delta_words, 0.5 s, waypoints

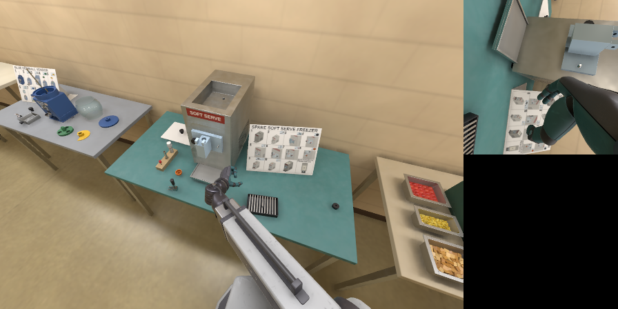R 30 774 530, 76 56 33, -38 -2 92, 54, tips 15 13 122, 23 82 123, 7 82 122, -8 31 78, -18 32 70. Base. Head 21 48. Camera 961, 0 75 66, 100 0 0

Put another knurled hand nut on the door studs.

R right 198 down 17 away 8 tipnear 4 cw 28 tipleft 20t500500500r499500499l500501500
